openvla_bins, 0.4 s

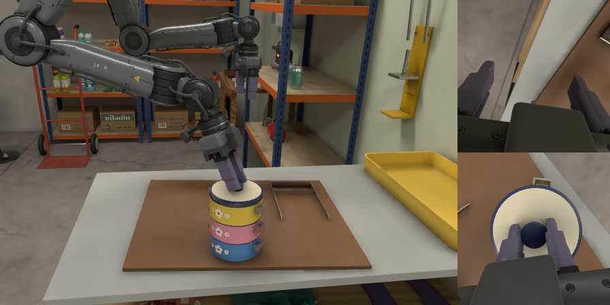R 17 65 846, 36 91 19, -38 33 -86, 30. L 58 -203 1280, -3 93 37, 34 36 -87, 94. Base. Camera 560, 3 -93 -37

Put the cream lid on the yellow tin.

128 133 130 128 128 128 164 128 128 128 128 128 128 255 128 128 128
